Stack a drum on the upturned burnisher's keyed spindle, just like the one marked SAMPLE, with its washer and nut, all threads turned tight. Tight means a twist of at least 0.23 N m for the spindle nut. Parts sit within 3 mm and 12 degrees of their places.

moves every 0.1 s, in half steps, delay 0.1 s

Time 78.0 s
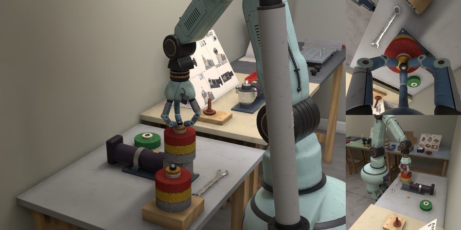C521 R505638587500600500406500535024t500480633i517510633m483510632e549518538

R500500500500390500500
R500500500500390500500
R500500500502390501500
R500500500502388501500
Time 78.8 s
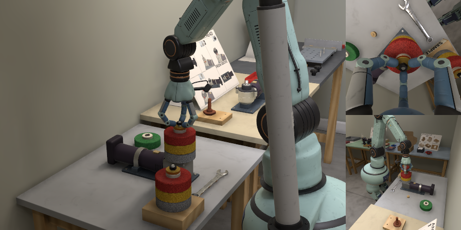C521 R505638587500600500484500401024t500480633i517510633m483510632e549518538

R500500500500476500500
hold
hold
R500500500500504500500t500505500i496497500m504498501
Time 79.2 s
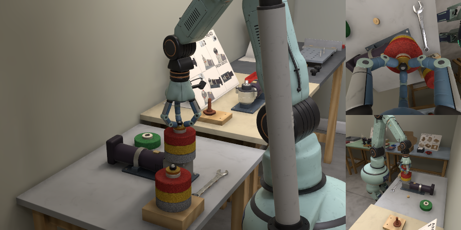C521 R505638587500600500513500401024t500480633i517510633m483510632e549518538

R500500500500508500500
R500500500500510500500t500505500i496497500m504497500
R500500500500516500500t500502499i497499498m503498498
R500500500500552500500t500503497i495497496m505497496
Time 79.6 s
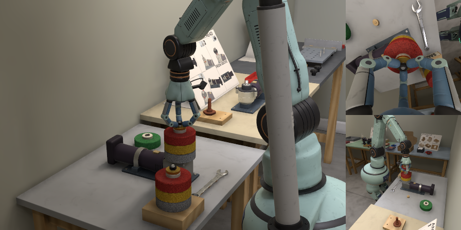C521 R505638587500600500509500400017t500484633i514508633m486509633e549518538

R500500500500590500500t500504497i494497496m506496496
R500500500500606500500m505496496
R500500500498610499500t500504497i494497496m506496495
R500500500498610501500t500505497i493497496m506495495
